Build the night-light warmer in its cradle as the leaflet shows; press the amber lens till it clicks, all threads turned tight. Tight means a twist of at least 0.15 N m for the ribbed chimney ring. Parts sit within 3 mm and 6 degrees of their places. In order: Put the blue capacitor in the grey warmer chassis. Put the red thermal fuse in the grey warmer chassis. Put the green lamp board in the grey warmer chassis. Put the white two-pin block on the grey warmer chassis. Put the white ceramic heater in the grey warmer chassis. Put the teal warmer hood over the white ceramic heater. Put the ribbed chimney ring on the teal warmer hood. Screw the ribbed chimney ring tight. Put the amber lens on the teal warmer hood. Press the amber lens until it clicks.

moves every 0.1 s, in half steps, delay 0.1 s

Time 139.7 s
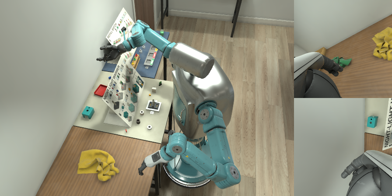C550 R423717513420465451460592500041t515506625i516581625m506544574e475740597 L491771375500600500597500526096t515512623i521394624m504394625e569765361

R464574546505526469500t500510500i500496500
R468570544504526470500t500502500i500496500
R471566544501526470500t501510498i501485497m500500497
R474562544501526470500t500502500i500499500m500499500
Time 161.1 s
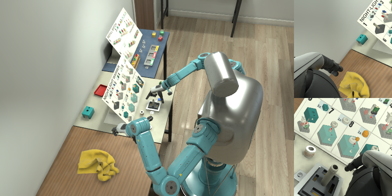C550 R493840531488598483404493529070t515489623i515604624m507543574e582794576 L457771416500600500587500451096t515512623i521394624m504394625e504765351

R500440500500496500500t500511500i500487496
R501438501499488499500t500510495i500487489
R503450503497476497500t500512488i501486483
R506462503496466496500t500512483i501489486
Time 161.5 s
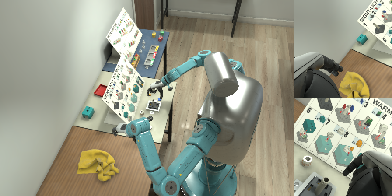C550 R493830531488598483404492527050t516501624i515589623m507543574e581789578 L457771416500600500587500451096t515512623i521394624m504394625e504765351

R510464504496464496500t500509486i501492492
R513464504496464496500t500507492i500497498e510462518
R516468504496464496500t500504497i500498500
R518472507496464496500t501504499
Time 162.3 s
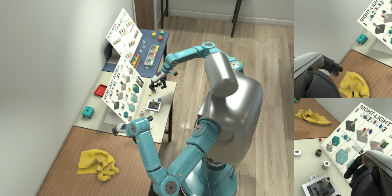C550 R500816533505597476403499475023t516520607i517573608m507543574e586778583 L457771416500600500587500451096t515512623i521394624m504394625e504765351

R524520512499462493500
R517520508499470496500
hold
R503504503500496497500
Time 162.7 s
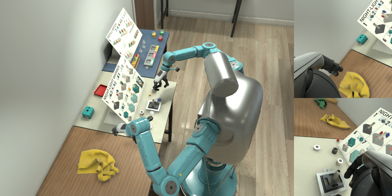C550 R506819536514596477412502452023t516520607i517573608m507543574e586779583 L457771416500600500587500451096t515512623i521394624m504394625e504765351

hold
R500500500500500500500
hold
hold
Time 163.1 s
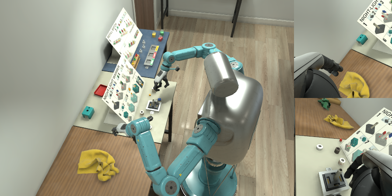C550 R506819536516596477413502450023t516520607i517573608m507543574e586780583 L457771416500600500587500451096t515512623i521394624m504394625e504765351

B500499501
B501492511
B503480527
B506467544
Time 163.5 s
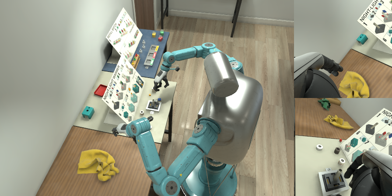C550 R506819536516596477414502449023t516520607i517574608m507543574e585780584 L458771415500600500588500452096t515512623i521394624m504394625e505765351

B508459555
B508456560
B507459556
B505468545
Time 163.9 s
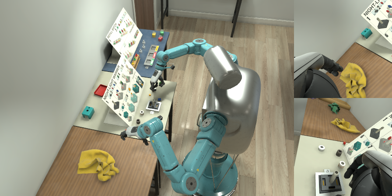C550 R500819537519596479421502438023t516520607i517574608m507543574e570780597 L469771412500600500593500464096t515512623i521394624m504394625e527765355

B503480528
B501491512
B499491513
B498480529
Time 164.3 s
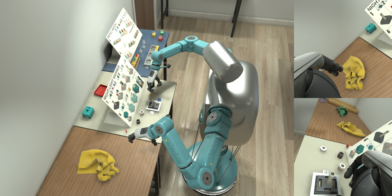C550 R495819538521596482429502429023t516520607i517574608m507543574e560780604 L479771409500600500597500476096t515512623i521394624m504394625e541765358

B497466547
B497457557
B496455559
B497460554
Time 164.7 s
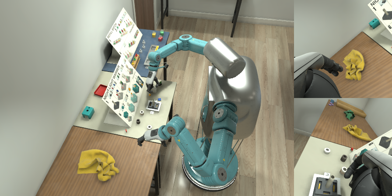C550 R493819536523596485439502421023t516520607i517574608m507543574e549780610 L493771406500600500599500488096t515512623i521394624m504394625e560765364

B497469542
B498482525
hold
hold
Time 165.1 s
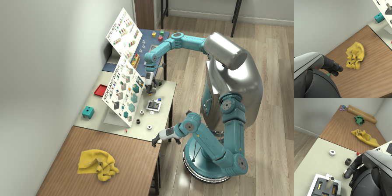C550 R491819535525596488449502414023t516520607i517574608m507543574e537780615 L508771407500600500600500501096t515512623i521394624m504394625e580765373

R499500496
hold
hold
hold
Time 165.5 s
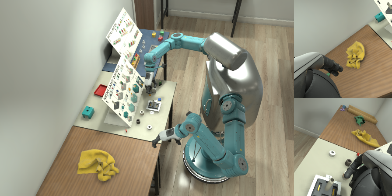C550 R491819534525596488449502414023t516520607i517574608m507543574e537780615 L508771406500600500600500501096t515512623i521394624m504394625e580765372

hold
R504516504499490499500
R510530510499478499500
R511538511497470497500
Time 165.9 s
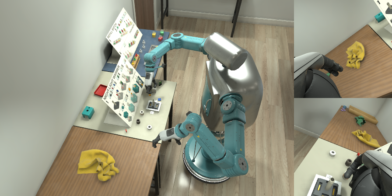C550 R491820534525596488452502413023t516520607i517574608m507543574e537780615 L508771406500600500600500501096t515512623i521394624m504394625e580765372

R511538511499466496500
R513538510499464496500
R513536510499464496500
R513536510499464496500
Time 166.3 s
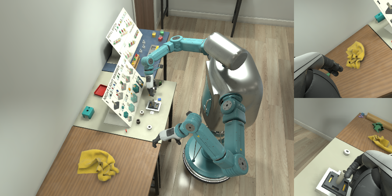C550 R494828537530595493474501404023t516520607i517574608m507543574e536785611 L508771406500600500600500501096t515512623i521394624m504394625e580765372

R513536510499464496500
R511538506499466496500
R509540503499470496500
R504534501500480497500
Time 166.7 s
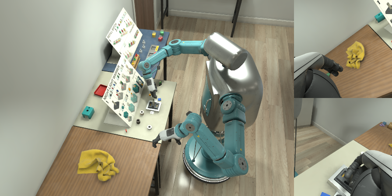C550 R497835539534594499496500400023t516520607i517574608m507543574e534788606 L508771406500600500600500501096t515512623i521394624m504394625e580765372

R500524500500488497500
R500514500
hold
hold
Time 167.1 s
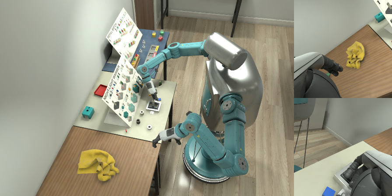C550 R497841539536593503510499400023t516520607i517574608m507543574e532791601 L508771406500600500600500501096t515512623i521394624m504394625e580765372

hold
R510498504502508513500t501501500i500499500
R521498510500518525500t501504499i501497499m500500499e540490567
R530496515500522531500t500501500i500499500m499500500
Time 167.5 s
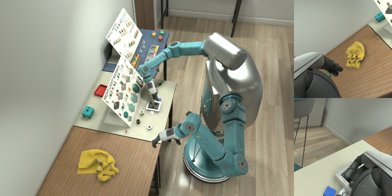C550 R499842540530595503506501400023t516520607i517573608m507543574e534790604 L508771406500600500600500501096t515512623i521394624m504394625e580765372

R528496514499524530500t500503499i500497499m500500499
R518498507500530523500t500501500i500499500m500500501
R507500501502534513500
R503500500501536507500t500502500i500497500m500500498
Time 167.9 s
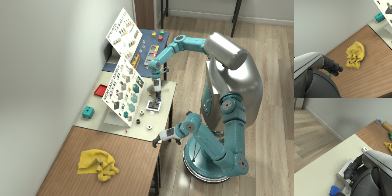C550 R503841542512599499486501401018t516523606i517571607m506543574e544788618 L508771406500600500600500501096t515512623i521394624m504394625e580765372

R501502501503538506500t500499500i500499500m499500500
R501502501503538506500t500499500i500500501m500500501
R501502501504538507500
R501502501503538508500m500500501
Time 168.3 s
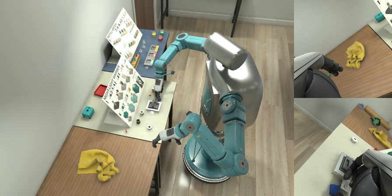C550 R503841542507600499460502409018t516523606i517570608m506543574e549787622 L508771406500600500600500501096t515512623i521394624m504394625e580765372

R501502501503540508500
R500502500501540507500
R500502500503538506500
R499504499501536504500
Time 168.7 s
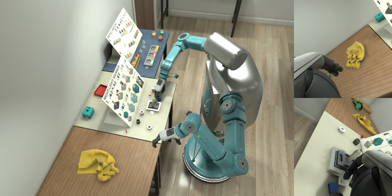C550 R503842542501600500435501424019t516523606i517570608m506543575e552789624 L508771406500600500600500501096t515512623i521394624m504394625e580765372

R497506497500534503500
R497508497500534500500
R497508497500532500500
R497508497500532500500
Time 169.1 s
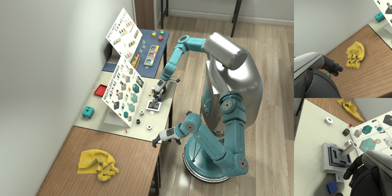C550 R502843542500600500418500442019t517523606i517570608m506543575e553793623 L508771406500600500600500501096t515512623i521394624m504394625e580765372

R497508497500534500500
R496508499500534500500
R497508497500532500500e490518482
R499508499503532500500
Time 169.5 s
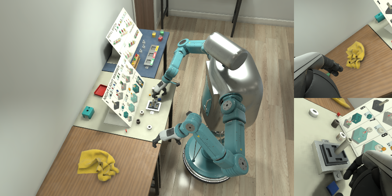C550 R501845541500600500407500463019t516523606i517570608m506543575e552798619 L508771406500600500600500501096t515512623i521394624m504394625e580765372

R497506497503532500500
R496506499500534500500
R496510499500532500500
R499516499500520500500
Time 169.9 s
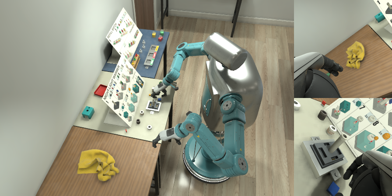C550 R501846541500600500401500487019t516523606i517570608m506543575e550802614 L508771406500600500600500501096t515512623i521394624m504394625e580766372

R501522499
R501520501
R500514500
R499508499
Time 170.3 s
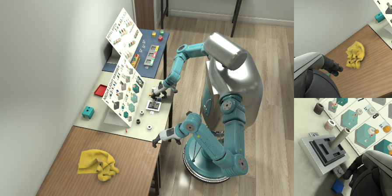C550 R501850541501600500400501493019t516523606i517570608m506543575e551805612 L508771406500600500600500501096t515512623i521394624m504394625e580766372

hold
R500500500
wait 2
R500500500
hold
R500502500
R500504500
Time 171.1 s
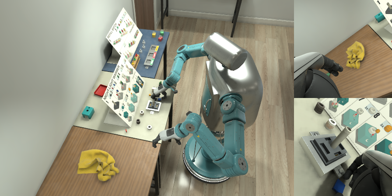C550 R501851541500600500400500492019t516523606i517570608m506543575e551805612 L508771406500600500600500501096t515512623i521394624m504394625e580766372

hold
R500502500
R500502500
hold
hold
